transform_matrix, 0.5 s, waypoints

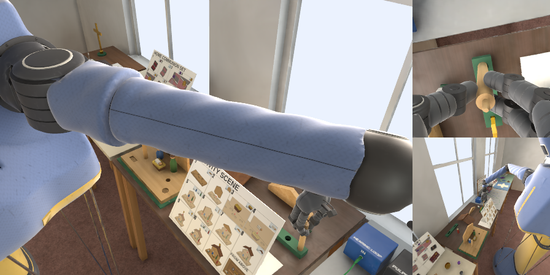R 569 -627 144, 1 0 -100, -88 48 0, 6, tips 0 -15 176, 15 12 178, -15 16 178. Base. Camera -199 -813 1048, 63 50 -60, 61 -79 -1
matrix: -0.480 -0.877 0.006 0.569 -0.877 0.480 0.003 -0.627 -0.006 -0.004 -1.000 0.144; gripper: 0.006; thumb: 0.000 -0.015 0.176; index: 0.015 0.012 0.178; middle: -0.015 0.016 0.178
base: 0.000 0.000 0.000

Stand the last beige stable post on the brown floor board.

matrix: -0.481 -0.877 0.007 0.571 -0.877 0.481 0.003 -0.616 -0.006 -0.005 -1.000 0.198; gripper: 0.000; thumb: 0.000 -0.007 0.173; index: 0.015 0.006 0.176; middle: -0.015 0.008 0.175
